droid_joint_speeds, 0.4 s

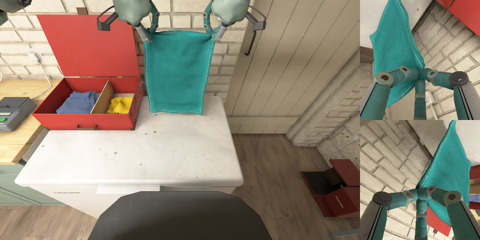R joints 128 28 -109 89 -101 74 105, 629 -103 422, 56 20 -80, -41 91 -7, 2, tips 0 -9 143, 7 -2 141, -7 7 143. L joints 113 29 -84 89 -124 95 98, 628 97 421, 56 -20 -80, 41 91 6, 5, tips 0 11 144, 9 -5 143, -9 -5 144. Torso joints 417. Base. Head 0 48. Camera 106 0 600, 66 0 -75, 0 -100 0

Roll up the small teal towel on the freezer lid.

[-0.17, -0.13, 0.01, -0.37, -0.07, -0.16, -0.15, 0.91, 0.000, 0.000, 0.000, 0.000, 0.000, 0.000, 0.000, 0.000, 0.000, -0.11, -0.12, 0.01, -0.37, -0.08, -0.24, -0.16, 0.91, 0.000, 0.000, 0.000, 0.000, 0.000, 0.000, 0.000, 0.000, 0.000, 0.000, 0.000, 0.000, 0.000, 0.00, 0.00]
